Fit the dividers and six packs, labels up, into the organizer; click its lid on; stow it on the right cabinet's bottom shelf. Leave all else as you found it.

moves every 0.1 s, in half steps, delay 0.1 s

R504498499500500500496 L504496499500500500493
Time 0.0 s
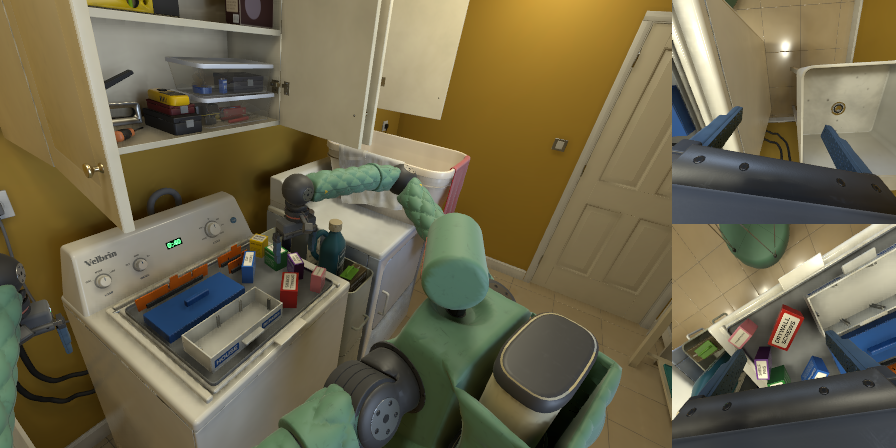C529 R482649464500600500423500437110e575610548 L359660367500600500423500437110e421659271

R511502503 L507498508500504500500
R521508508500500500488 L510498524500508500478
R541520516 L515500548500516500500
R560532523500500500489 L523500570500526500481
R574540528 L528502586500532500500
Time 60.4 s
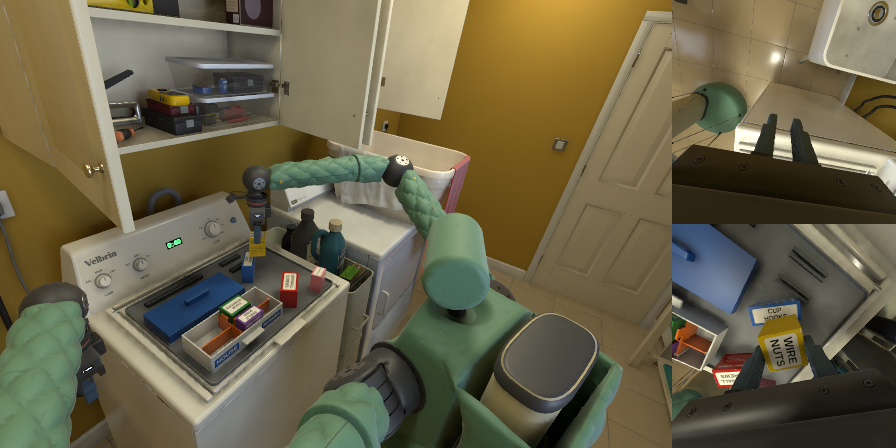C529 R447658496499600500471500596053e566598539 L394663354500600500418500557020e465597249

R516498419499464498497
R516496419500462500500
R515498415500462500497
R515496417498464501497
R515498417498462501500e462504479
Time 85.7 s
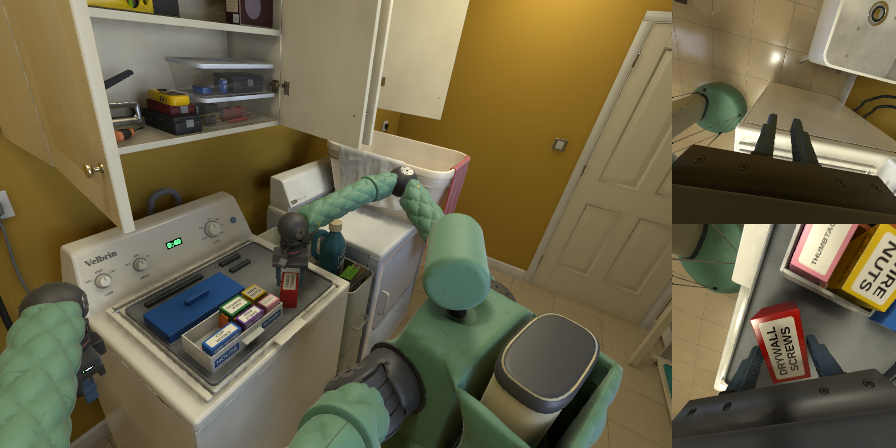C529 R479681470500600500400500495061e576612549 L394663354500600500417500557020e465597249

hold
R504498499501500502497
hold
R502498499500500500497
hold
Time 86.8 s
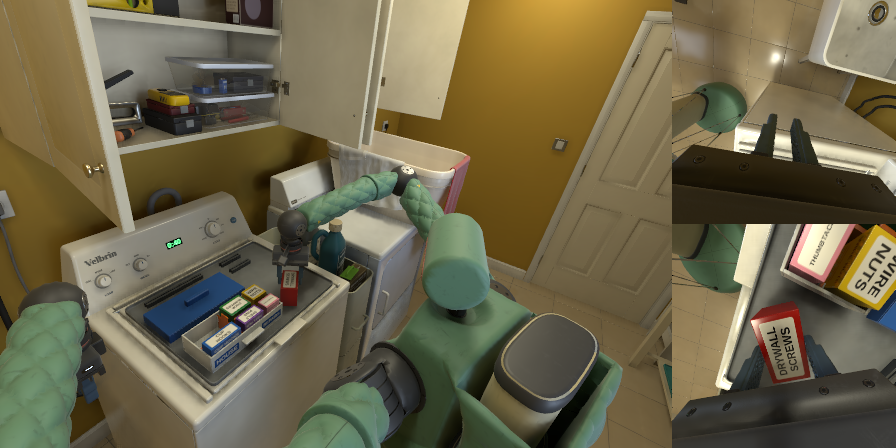C529 R479677470500600500400500495054e577609548 L394663354500600500417500557020e465597249

R503414495500500500497e499464485
R496422493500500500497e493470484
R480442477500508500497e469474476
R464472459500516500497e445478465
R444486438500522500497e422478454
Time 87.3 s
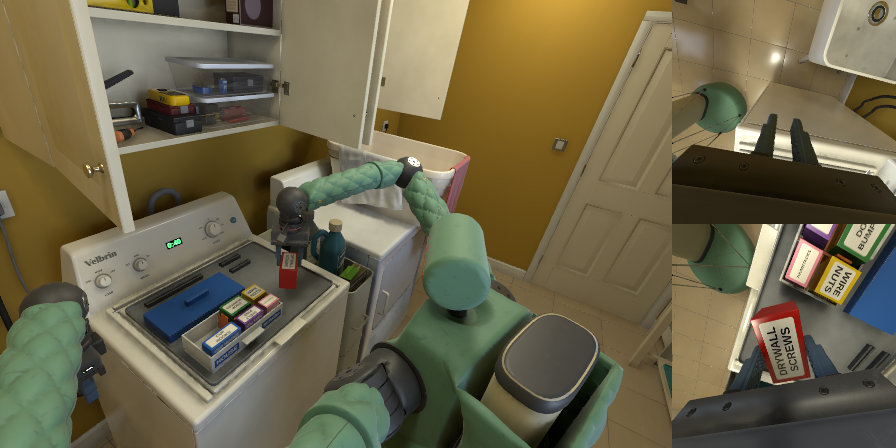C529 R476659466500600500400500499054e573600543 L394663354500600500417500556020e465597249

R434494427500526500497e411480445
R432496421501526502497e406482438
R432496421501528502497e407484434
R432496421501528502497e409486429
R430496422501528502497e411490426
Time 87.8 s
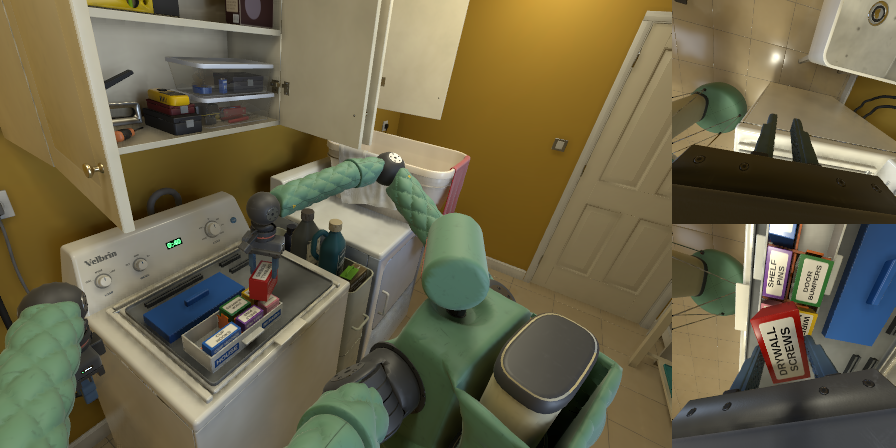C529 R457658447500600500403500523054e551594527 L394663354500600500418500557020e465597249

R430496422500528500497e414492423
R430496422498528501497e416494418
R431498424501528502497
R433496425501526502497
R445498436501522502497
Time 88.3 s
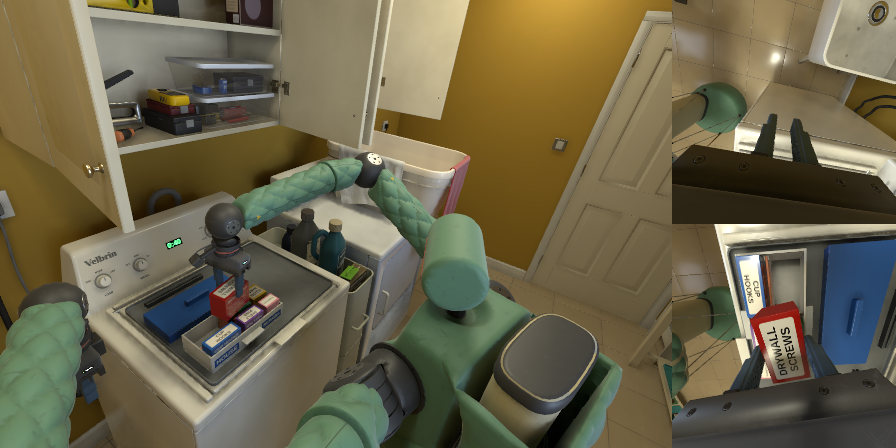C529 R438658426501600501412500547054e532591506 L394663354500600500418500557020e465597249

R457502451499518503497
R476510470499512503500
R492514488500504500497
R499510498500500500500
hold
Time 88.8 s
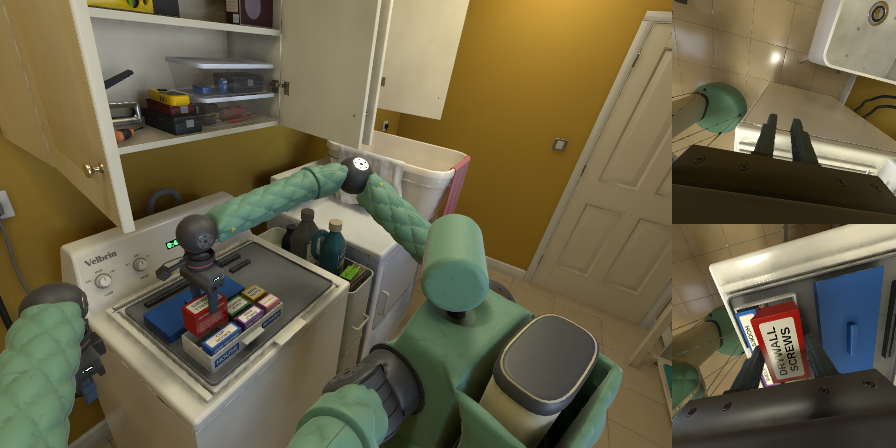C529 R429661416500600500417500556054e525592499 L394663354500600500418500557020e465597249

hold
hold
hold
hold
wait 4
R504494501
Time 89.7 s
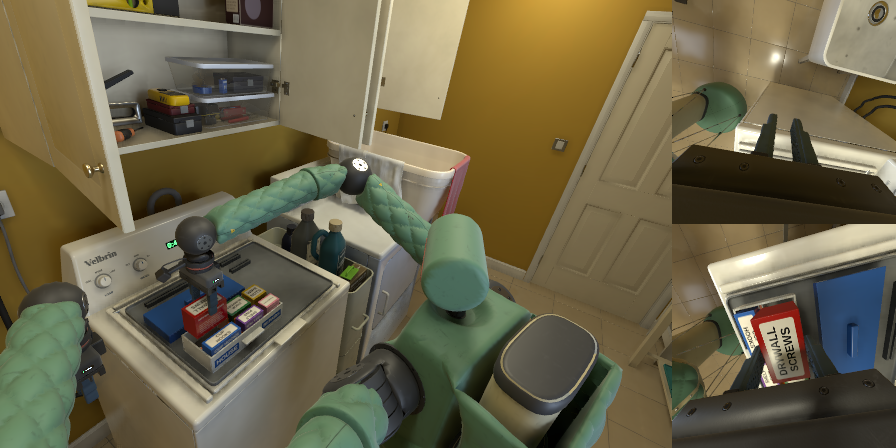C529 R429662417500600500417500556054e525592499 L394663354500600500417500557020e465597249

hold
hold
hold
R504510499
R504522499
R504528499
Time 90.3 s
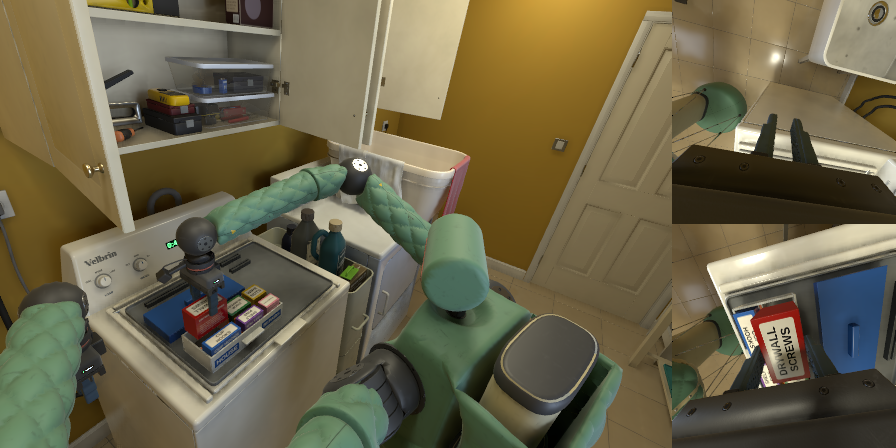C529 R429664417500600500417500556054e525593499 L394663354500600500417500557020e465597249

R504524499
R504526499e484514490
R503528501
R503536501
R504542499
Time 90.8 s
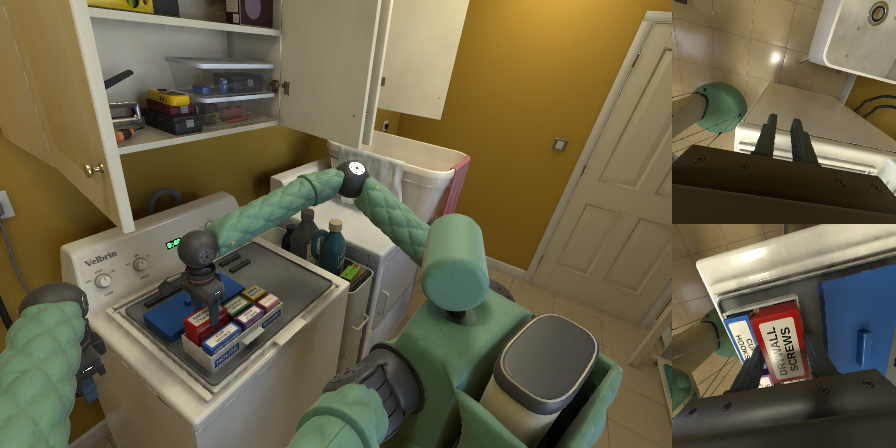C529 R429673417500600500417500556054e523596500 L394663354500600500417500557020e465597249

R504540499502500499497
R502530499502500499497
R502514499500500500497
hold
hold
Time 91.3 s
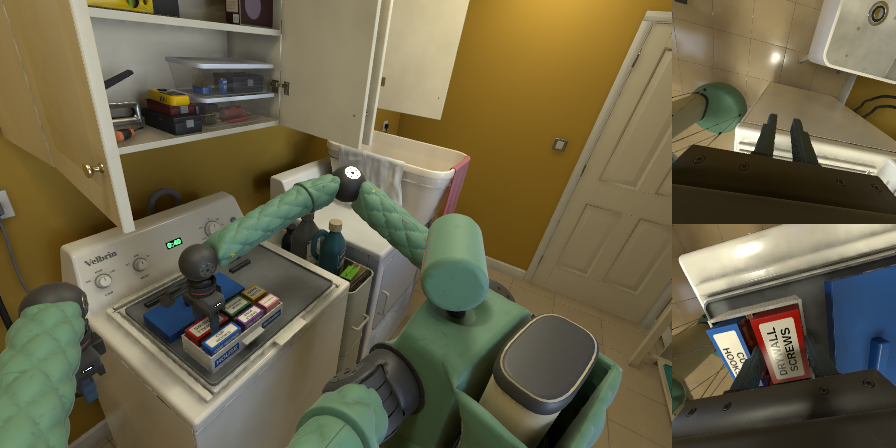C529 R429680417501600501417500556054e521599500 L394663354500600500417500557020e465597249

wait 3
R504498501500500500510
R504498501500500500506
hold
hold
R504488499
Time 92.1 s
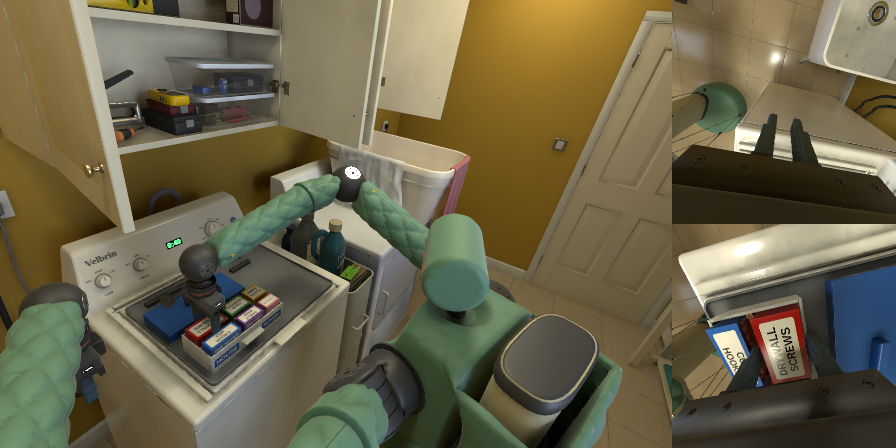C529 R429680417501600501417500556060e521600500 L394663354500600500417500557020e465597249

R504474499
R500462506501500502497
R491456518
R481464540498500501497
R469480565
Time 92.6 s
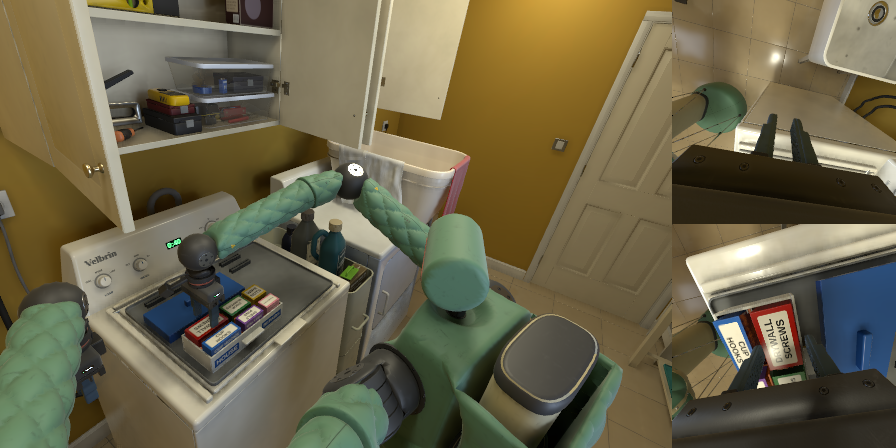C529 R427672421500600501417500556054e523597501 L394663354500600500418500557020e465597249

R458494583500502500497e495522512
R453498589
R454498586500500500497
R457498581
R463506573501500502497
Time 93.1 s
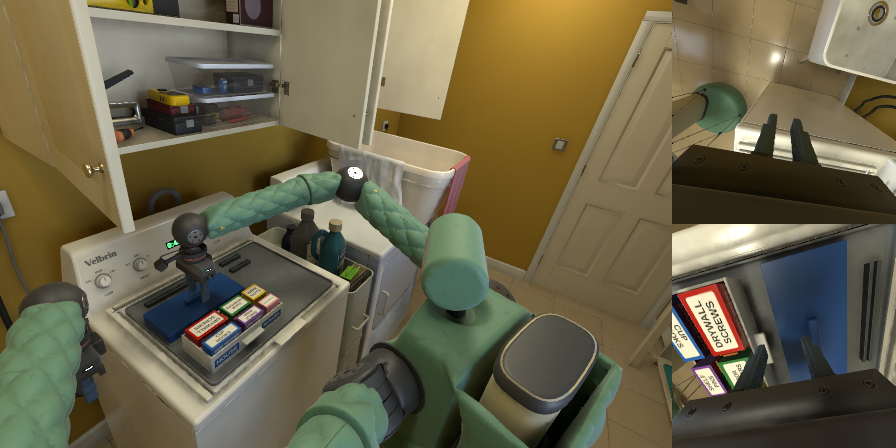C529 R414672443501600500417501556048e524603506 L394663354500600500417500556020e465597249

R475518552
R485528532501500502497
R494526515
R501518504
hold
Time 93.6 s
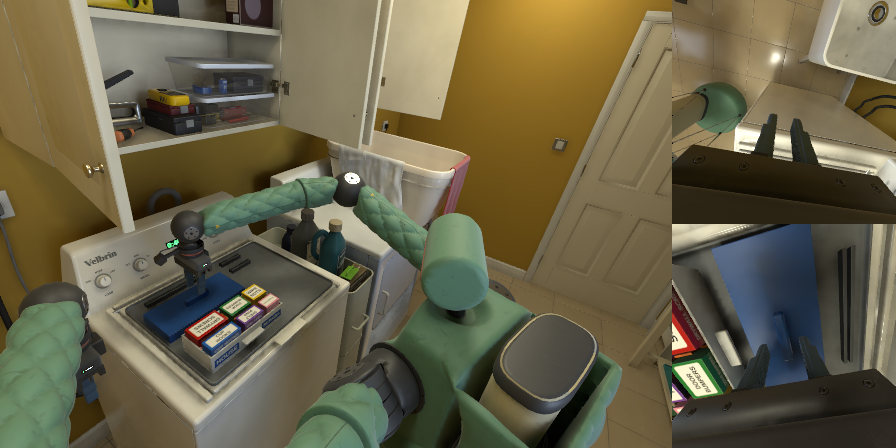C529 R410679452500600500417500556042e523608508 L394663354500600500417500557020e465597249

hold
hold
hold
hold
R504508499
R504518499
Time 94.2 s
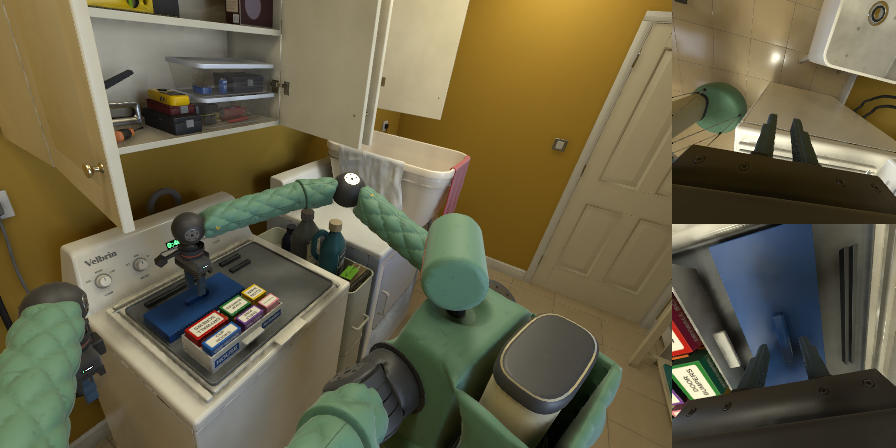C529 R410679451500600500417500556042e523609509 L394663354500600500418500557020e465597249

R502528499
R503530501e482522491
R504526501e484518490
R504518499500500500500
hold
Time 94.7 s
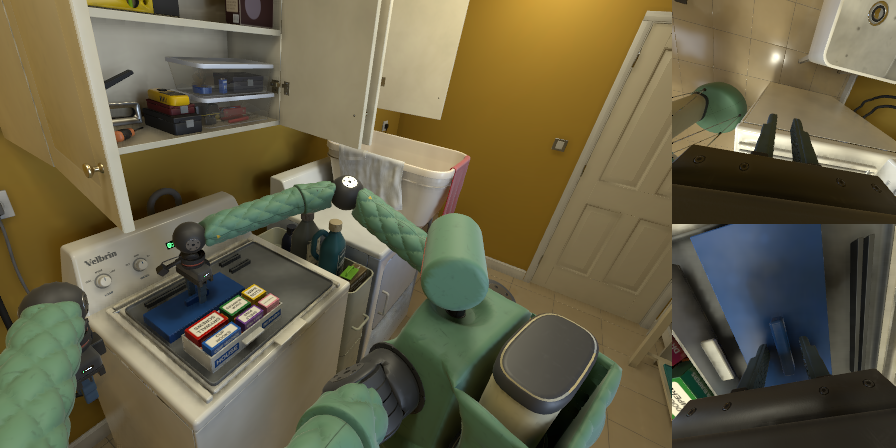C529 R410687451500600500417500556042e522611509 L394663354500600500417500557020e465597249

hold
R503496501500500500460
R503498501500500500460
R504498501500500500461
hold
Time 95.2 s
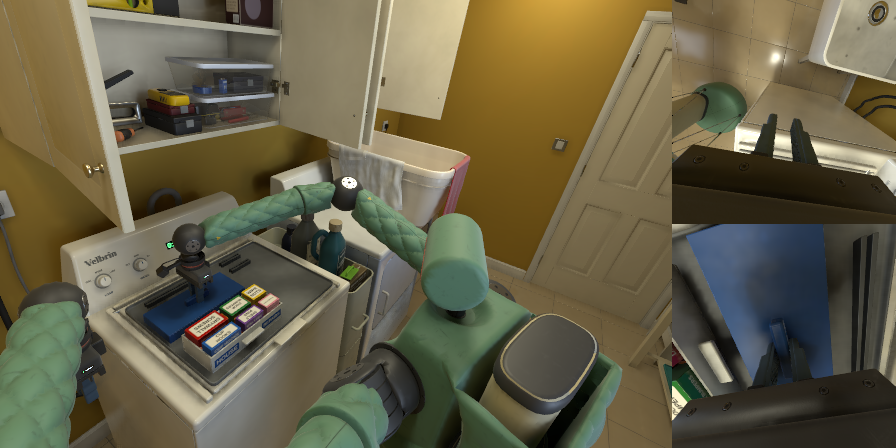C529 R410687451500600500417500556015e522612509 L394663354500600500417500557020e465597249

R504494499
R502480499
R502460499
R504434499
R504414499
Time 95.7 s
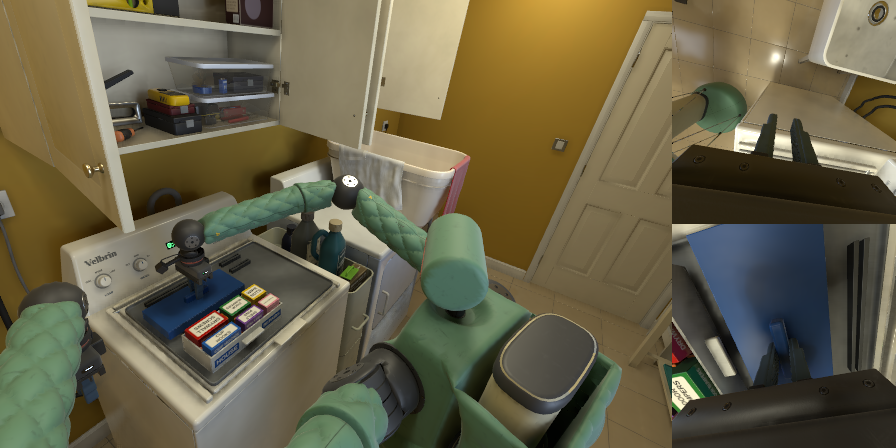C529 R410680451500600500417500556015e523609508 L394663354500600500417500557020e465597249

R508410498
R515422493
R534446481
R556472465e516476503
R579488451e522474510
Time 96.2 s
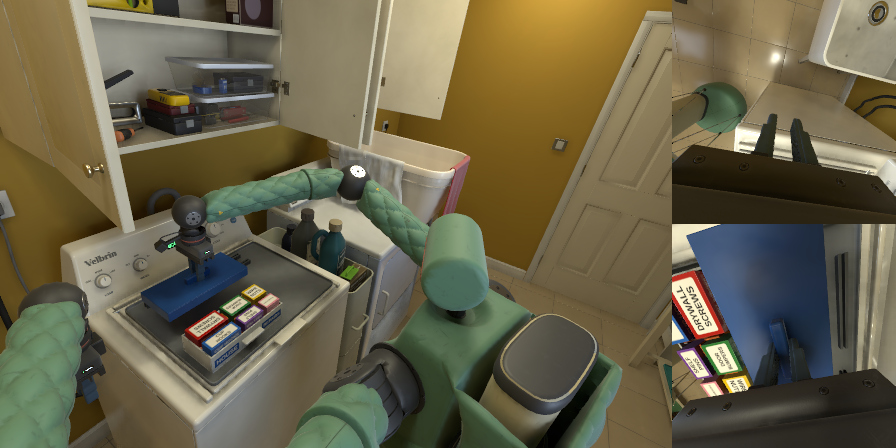C529 R416664447500600500417500556015e528599508 L394663354500600500418500557020e465597249

R593494442e525476513
R598498439e525480511
R597500441e521482508
R582502448e514486504
R566504457
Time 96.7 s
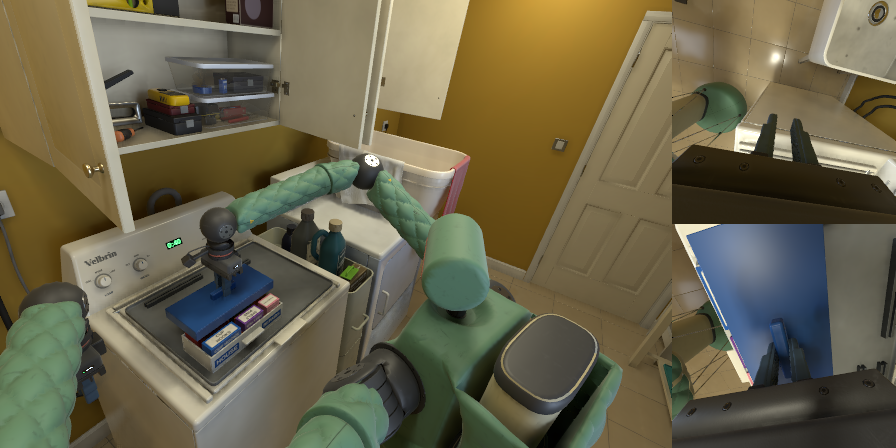C529 R440664432500600500417499556015e537591512 L394663354500600500417500556020e465597249

R544512473
R522518489
R508512498
R504502499
hold
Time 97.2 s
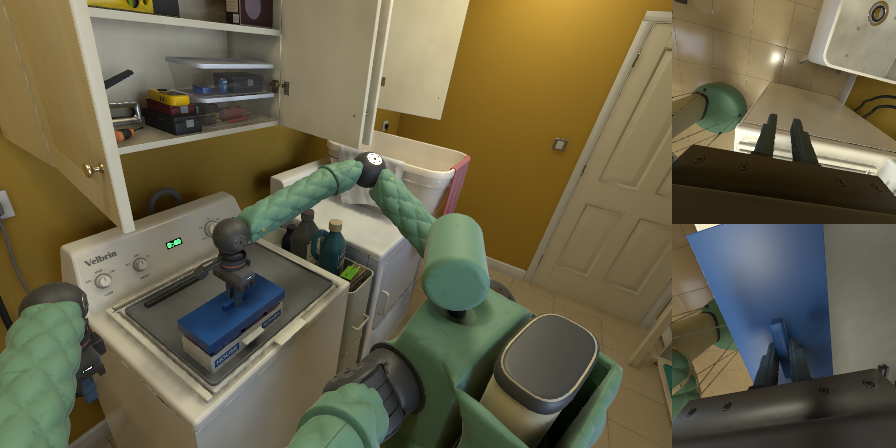C529 R445668429500600500417500556015e538591513 L394663354500600500418500557020e465597249

hold
hold
hold
hold
R502508499
R502518499
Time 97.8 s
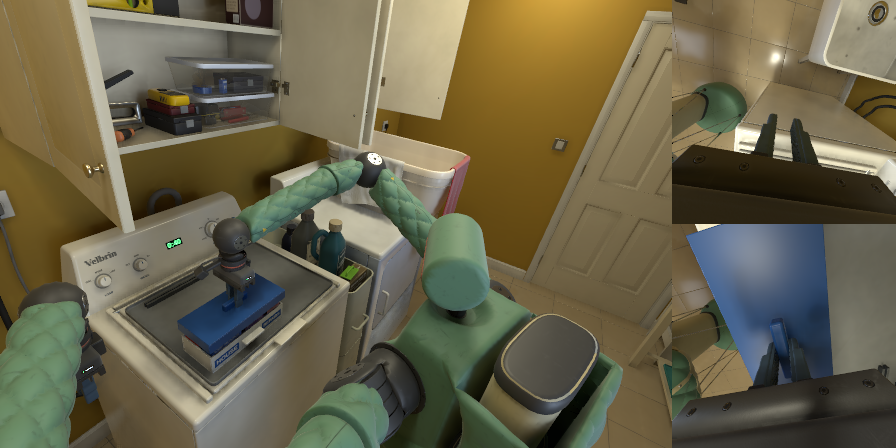C529 R445668429500600500417500556015e537592513 L394663354500600500418500557020e465597249

R502520499
R502516499
R504514499
R504512499
hold
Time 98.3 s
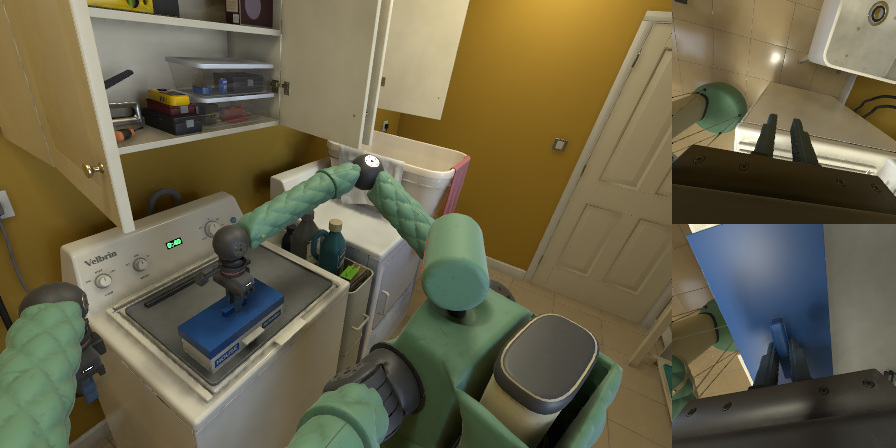C529 R445674429500600500417500556015e536594514 L394663354500600500417500557020e465597249

hold
hold
R503506501
R503512501
R502518499
R502524499
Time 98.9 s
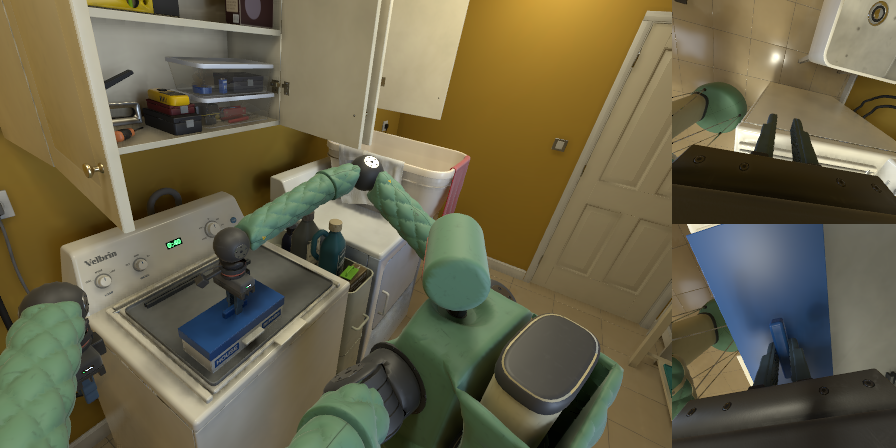C529 R445674429500600500417500556015e536594514 L394663354500600500417500557020e465597249

R502530499
R503536501
R502534499
hold
hold
hold
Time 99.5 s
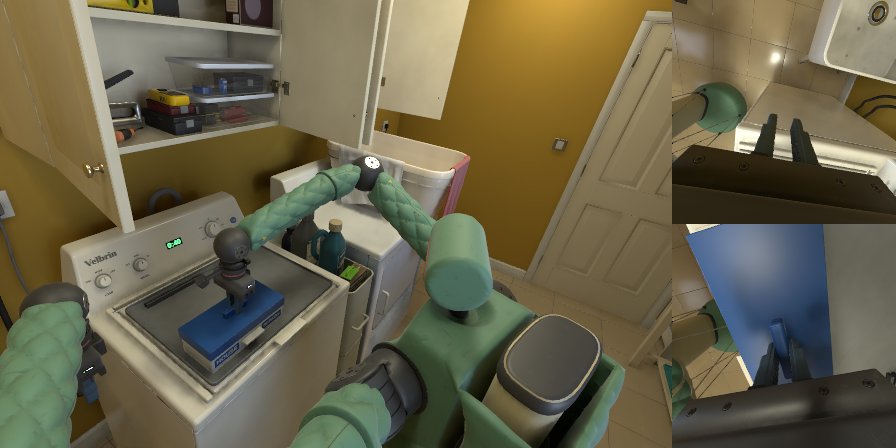C529 R445675429500600500417500556015e535595514 L394663354500600500418500557020e464597250

R502524499
R502512499
R502502499
R502494499e495496491
R502492499e493496492
hold
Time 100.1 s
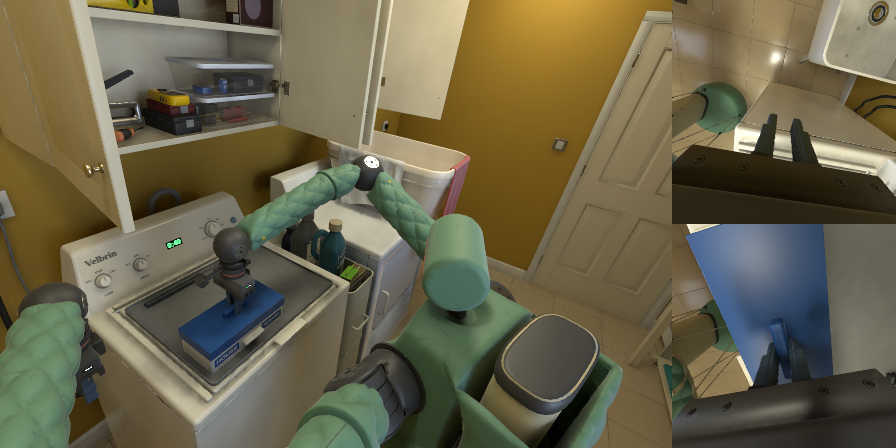C529 R445674429500600500417500556015e536594513 L394663354500600500417500557020e465597249

R504492499
hold
hold
R504492499500500500520
hold
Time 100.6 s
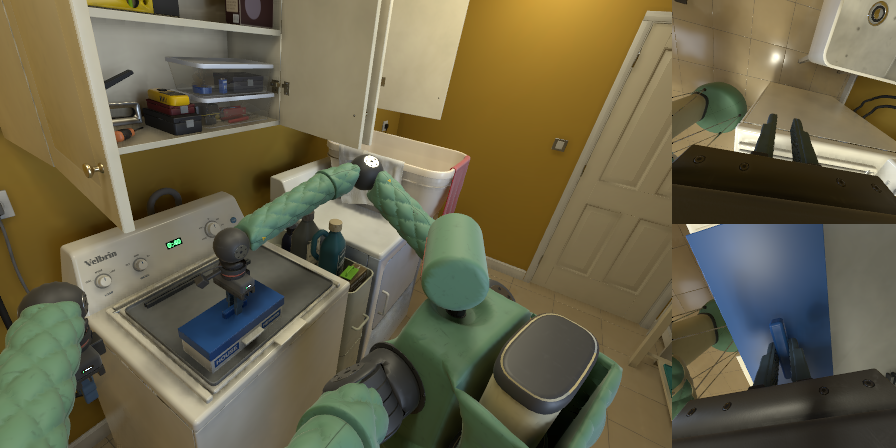C529 R445675429500600500417500556015e536594513 L394663354500600500417500556020e465597249

hold
hold
R503498501
R503482501
R504466501500498500503
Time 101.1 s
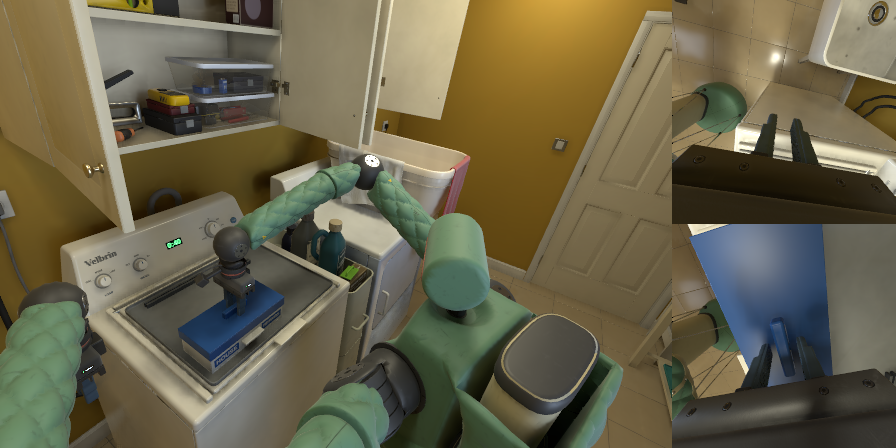C529 R445672429500600500417500556035e537593513 L394663354500600500417500557020e465597249

R510458497503494501500
R514460491503488501509
R514472491503476501500
R513486494503466501509
R515494493503462503500
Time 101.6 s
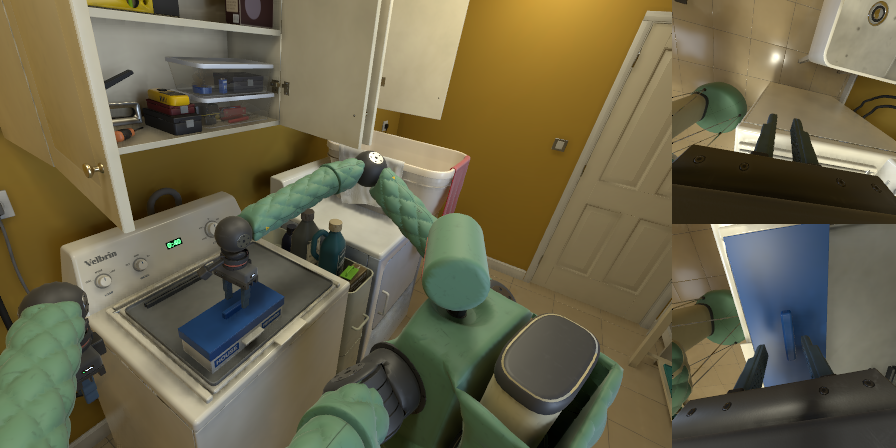C529 R447665427499600502409498542056e538591513 L394663354500600500417500557020e465597249

R514496491505462503509
R516498491505462503500e492506496
R518498490503462503508e494508500
R520496489503462503500e492514502
R518498490505464503509
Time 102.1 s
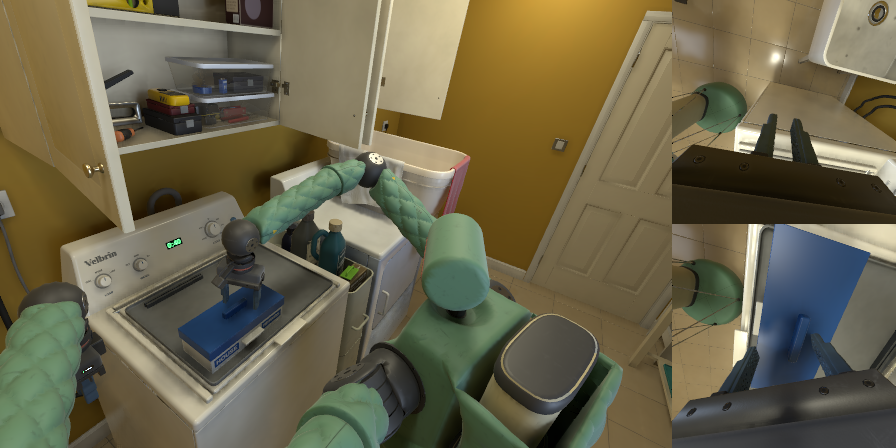C529 R451665425495600505400495507073e539592515 L394663354500600500417500556020e465597249

R518500490505462503500
R518498490505462503500
R518498490505464503500
R518498490505464503500
R518498490507462502500
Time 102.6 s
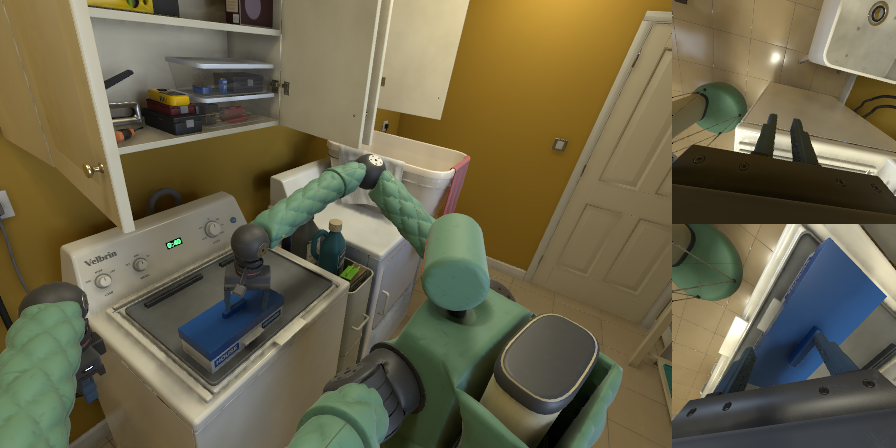C529 R455665422490599507404493473082e539594516 L394663354500600500417500557020e465597249

R518498490508462499500
R517498488508462499500
R517500488507464502500e492506496
R518500490507464502500e492504496
R516500493506464500500
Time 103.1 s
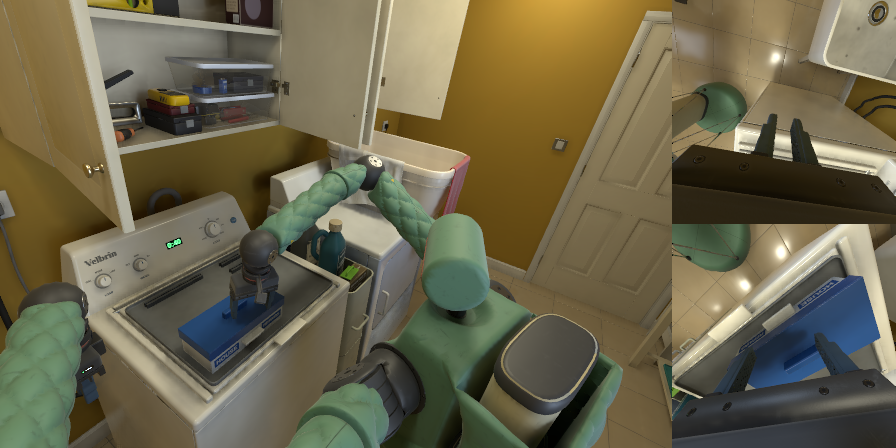C529 R459665419487599510419495441082e538595517 L394663354500600500418500557020e465597249

R516502493508462499500
R515504493508464499500
R514508491506466500500
R514518491504472501500
R512536492503484501500
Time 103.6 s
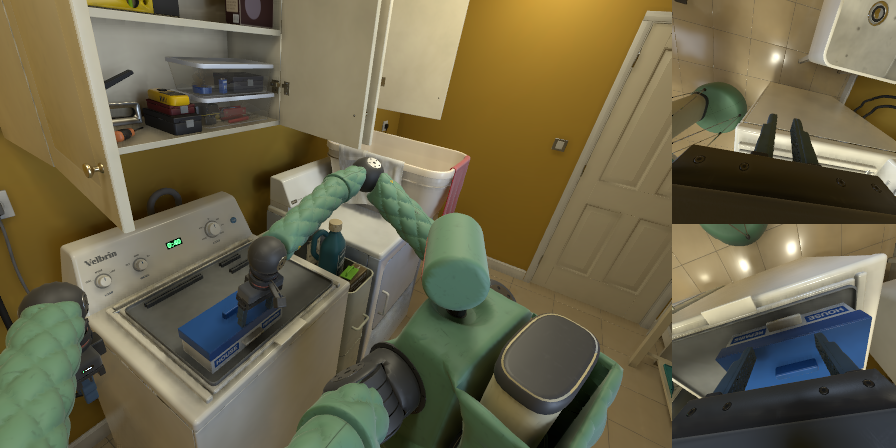C529 R462668417483598511442500419082e537598518 L394663354500600500418500557020e465597249

R507550496
R506548498
R504532499e486516496
R504516499
hold
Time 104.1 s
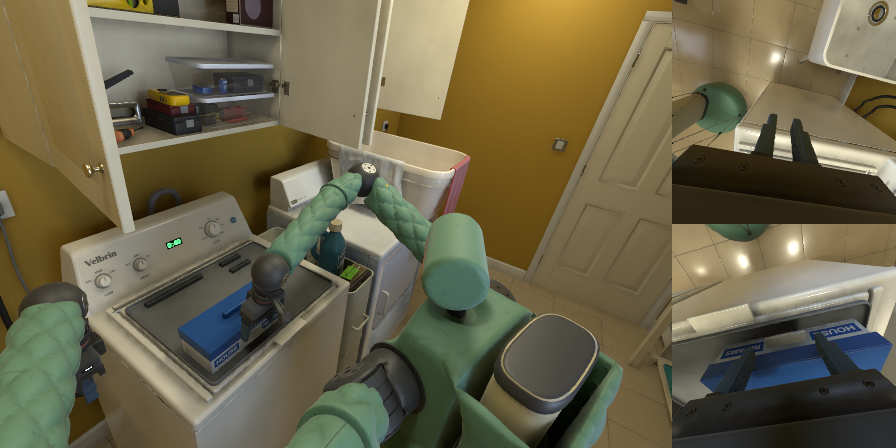C529 R463679417483598512444500417082e535602518 L394663354500600500418500557020e465597249

hold
hold
hold
R504494499500510500500
R507490496500520500500
R510488492500526500500
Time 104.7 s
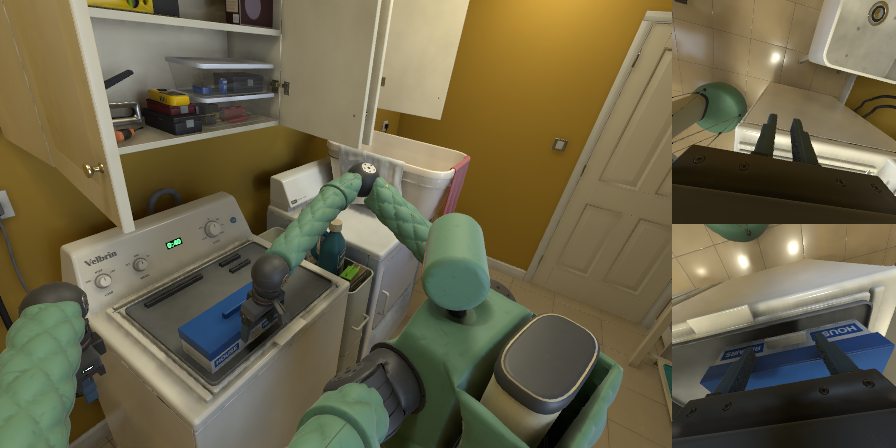C529 R463678417483598512440500420082e534601517 L394663354500600500417500557020e465597249

R510488491500530500500
R508490493500528500500
R505494496500522500500
R503506501500506500500
R499514503500494500500
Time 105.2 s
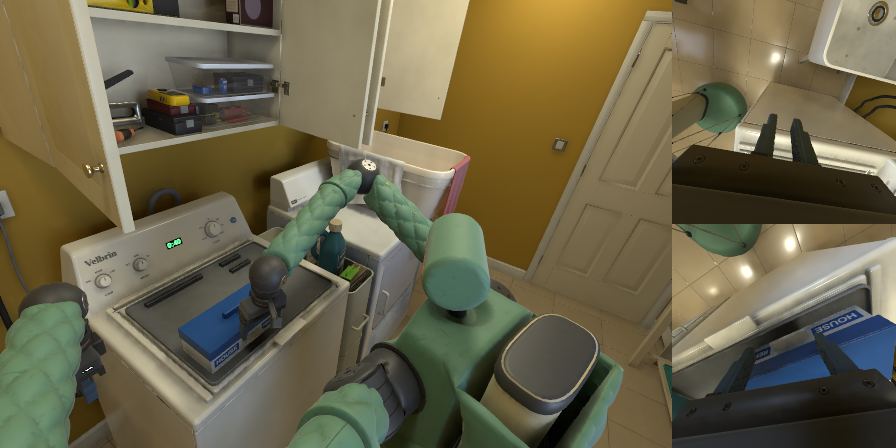C529 R464677415487598516423500436082e533598514 L394663354500600500418500557020e465597249

R497520505500488500500
R496520506501488502500
R496522506501490502500
R497520505500490500500
R496522506500488500500
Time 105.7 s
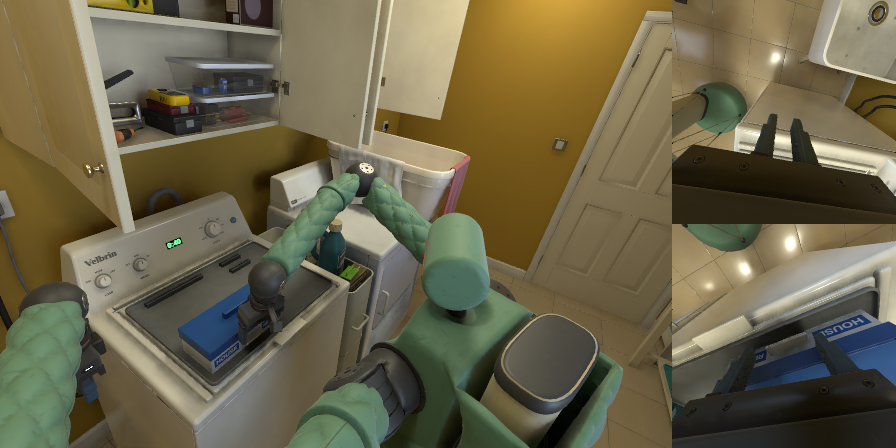C529 R462683416485598515430500429082e532602516 L394663354500600500417500557020e465597249

R496520506500488500500
R495520504500490500500
R495520504500490500500e491516499
R496522506500488500500
R496520506501488502500
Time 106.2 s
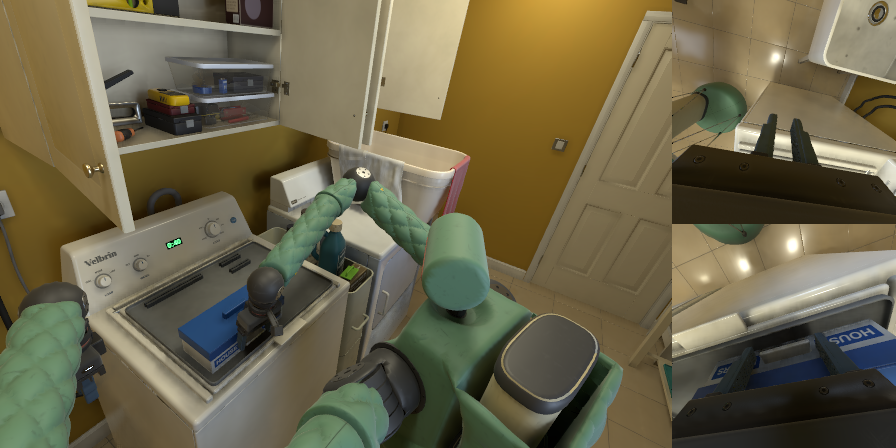C529 R460689418484598513438500422082e531607517 L394663354500600500418500557020e465597249

R497518505501490502500
R497516505500492500500
R499510503
hold
hold
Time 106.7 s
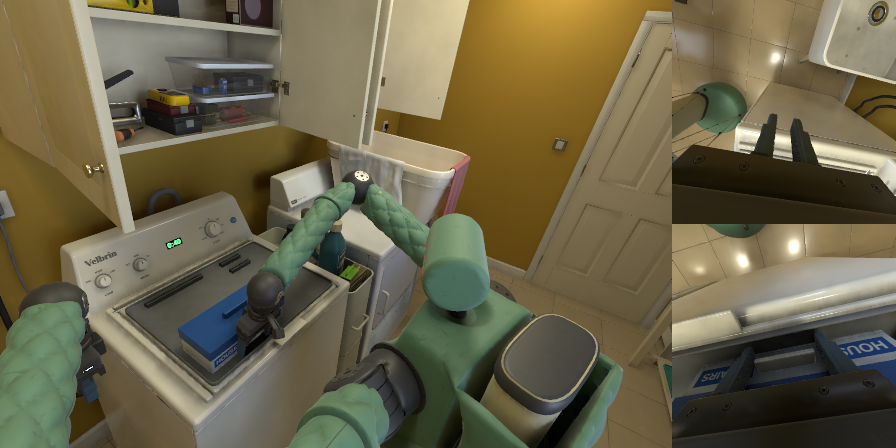C529 R459694419483598512444500417082e531609518 L394663354500600500417500557020e465597249

R501496502501500502460
R501496502501500502460
R501496502500500500460
R501496502500500500460
R501494502500500500490
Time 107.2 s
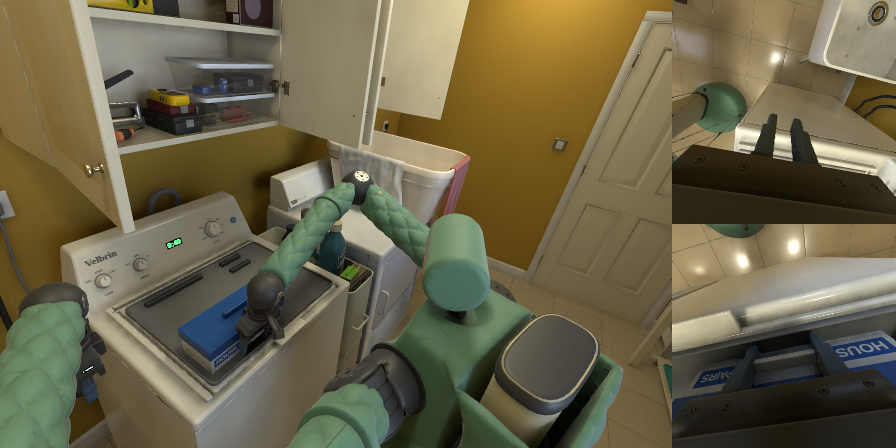C529 R459694419483598512444500417070e531610518 L394663354500600500418500557020e465597249

R501480502500500500490
R501460502501500502490
R505438503
R513416506
R527416519504502505500
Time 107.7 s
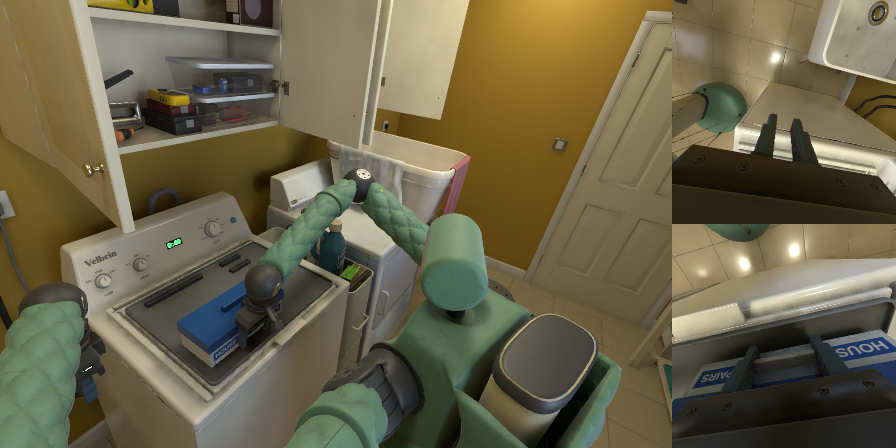C529 R460684420485598511444500417070e534605519 L394663354500600500418500557020e465597249

R543432534
R560454556501504504500e562478543
R572470571501508504500e576484553
R580478577501508504500e586490558
R584480576504506505500e590494557
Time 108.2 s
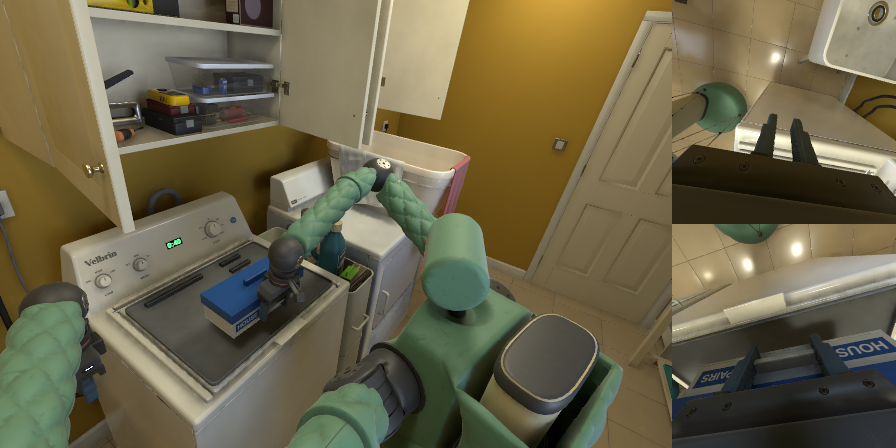C529 R476674435485598511440500420070e554600532 L394663354500600500418500557020e465597249

R583480574504506505500e591496553
R582482572503508503500e596498551
R581482575503506503500e602502549
R582482577503506503500e607504545
R582480578504508505500e615506543
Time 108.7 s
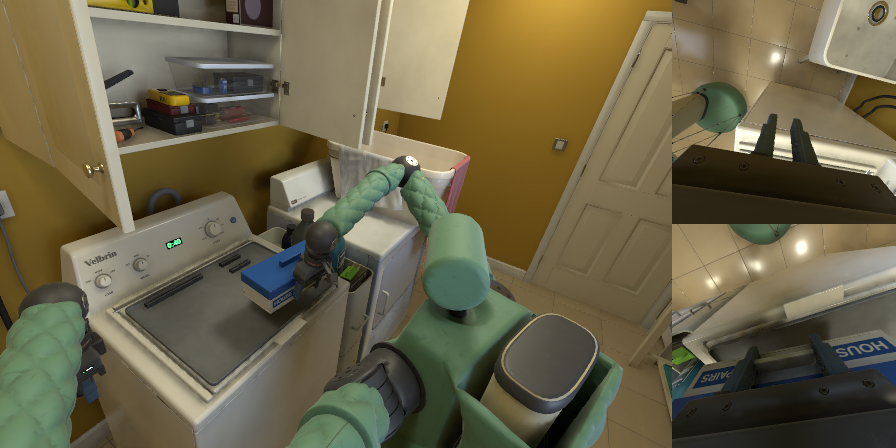C529 R497670454486598512435500424070e582601547 L394663354500600500417500556020e465597249

R581482575504508505500e615510536
R584480576503506503500e622514532
R581480575503506503500e623518527
R582480576503506503500e629522523
R584480576503506503500e633524516
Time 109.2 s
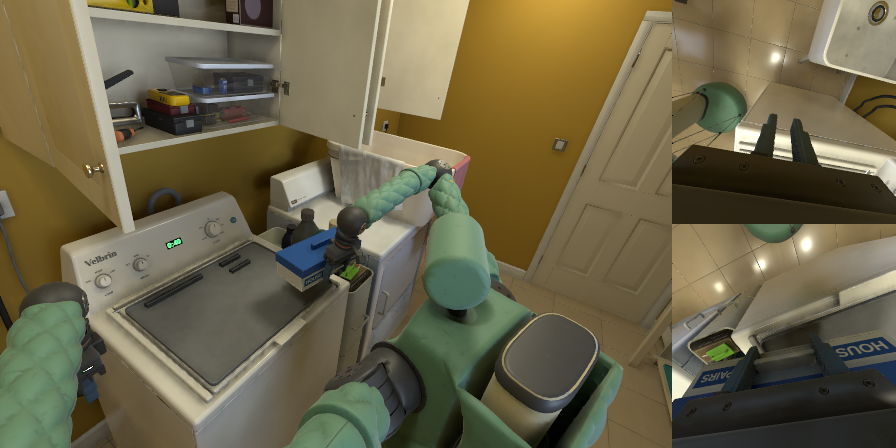C529 R519667474487598513430500428070e616606555 L394663354500600500417500556020e465597249

R584480576504508505500e633530507
R584480578506508504500e635534502
R582480576503508503500e633538497
R582482576503506503500e635540488
R582482576503506503500e630542481
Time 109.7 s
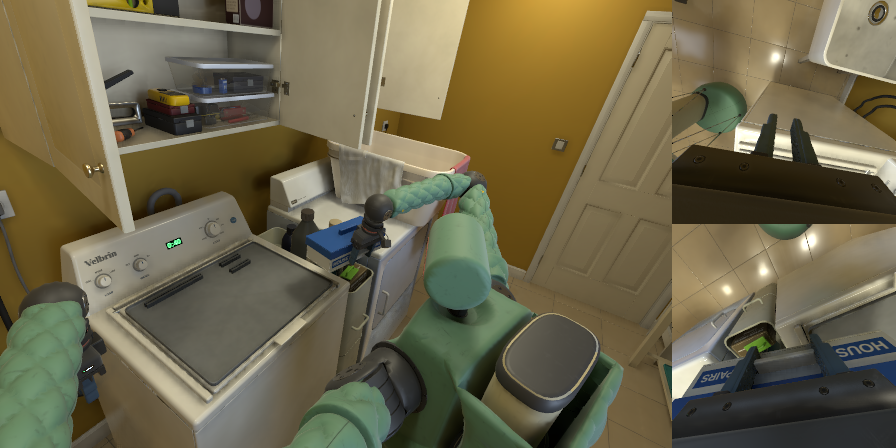C529 R540664494487598513426500433070e652615556 L394663354500600500417500556020e465597249

R581482575505508503500e627544478
R572480567506508504500e607542474
R560482556e591538475
R543484543503504503500e563526480
R528488529e542516486
